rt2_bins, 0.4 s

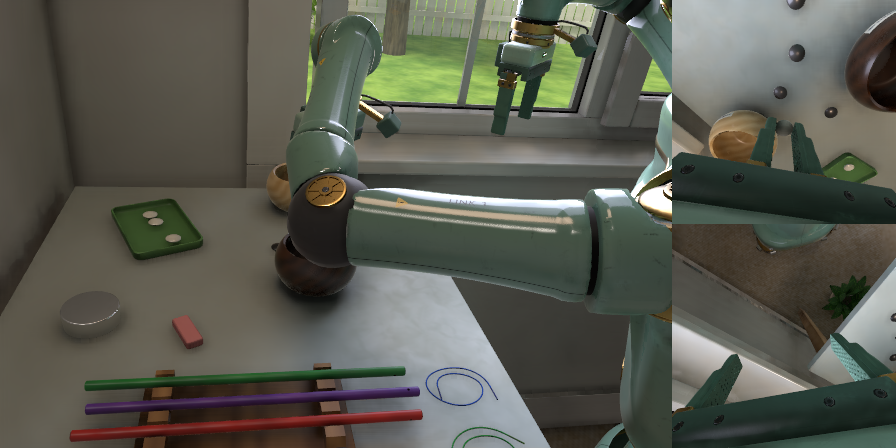R 450 -153 175, 0 0 -100, 0 100 0, 110. L 635 122 82, 16 -1 -99, 1 100 -1, 21. Camera 177 749 437, 49 -73 -48, -80 -59 8

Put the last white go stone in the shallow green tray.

0 128 128 128 128 128 128 0 177 183 128 128 100 126 219
